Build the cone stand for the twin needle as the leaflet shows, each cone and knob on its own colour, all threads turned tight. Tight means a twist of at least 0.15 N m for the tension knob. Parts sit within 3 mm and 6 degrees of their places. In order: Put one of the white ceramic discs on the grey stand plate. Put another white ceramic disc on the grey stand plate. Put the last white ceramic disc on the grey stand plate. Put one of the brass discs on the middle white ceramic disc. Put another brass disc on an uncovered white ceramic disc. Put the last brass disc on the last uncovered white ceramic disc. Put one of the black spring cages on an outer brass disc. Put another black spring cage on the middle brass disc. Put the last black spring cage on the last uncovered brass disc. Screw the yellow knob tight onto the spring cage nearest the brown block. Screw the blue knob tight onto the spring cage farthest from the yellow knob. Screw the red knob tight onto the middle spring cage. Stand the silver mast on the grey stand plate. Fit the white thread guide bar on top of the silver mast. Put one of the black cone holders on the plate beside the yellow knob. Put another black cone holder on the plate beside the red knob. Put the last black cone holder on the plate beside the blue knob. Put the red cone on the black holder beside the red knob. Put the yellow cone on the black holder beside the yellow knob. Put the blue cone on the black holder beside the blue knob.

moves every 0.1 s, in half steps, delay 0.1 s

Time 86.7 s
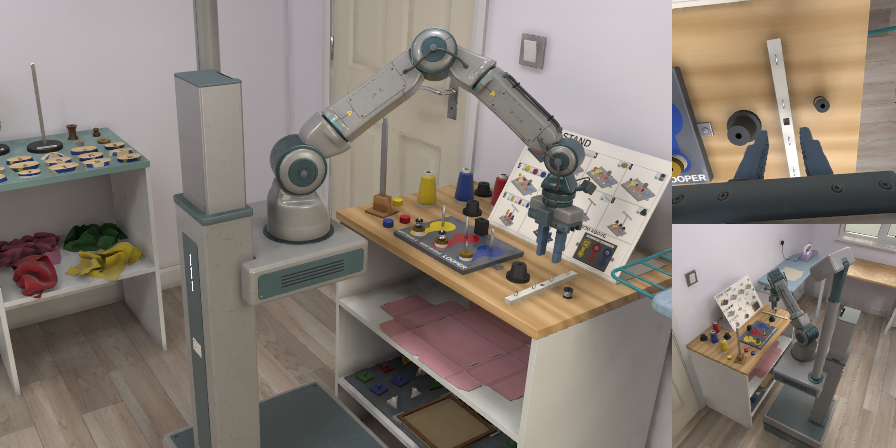C523 R623672606499600500554500416033e557569643

R535542467
R517540483
R507526496
hold
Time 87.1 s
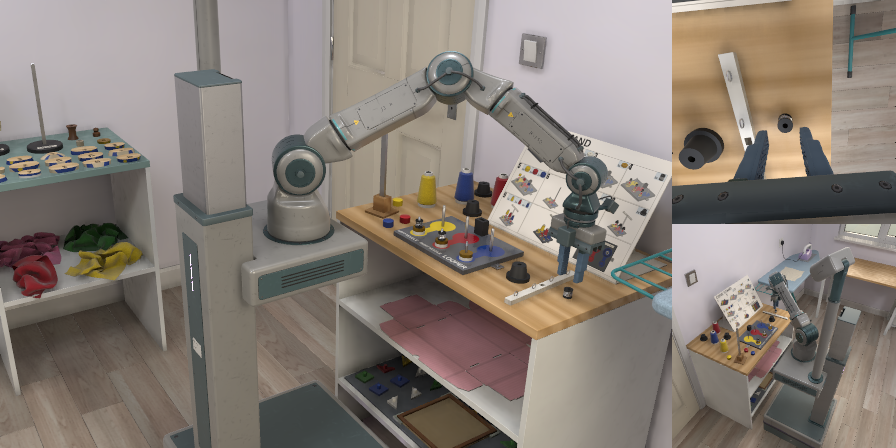C523 R631680598500600500554500416033e564579637

R500500500
hold
hold
R500518500
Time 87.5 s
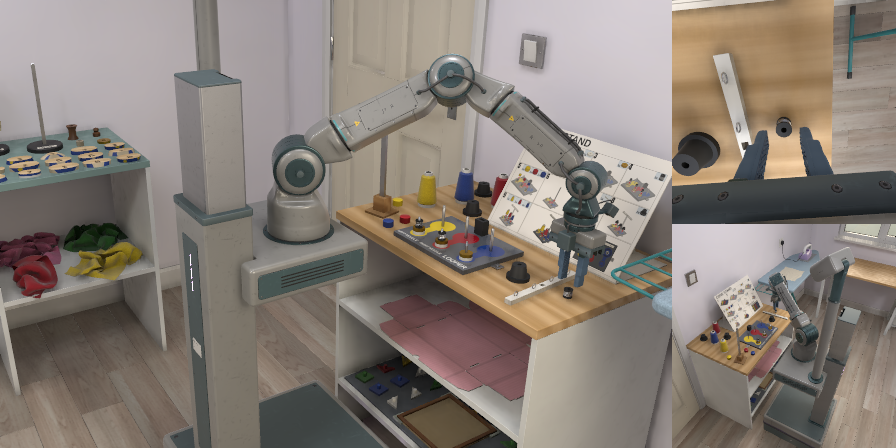C523 R632681598500600500554500416033e564580637

R499536499
R499544499
R499536499
R499522501
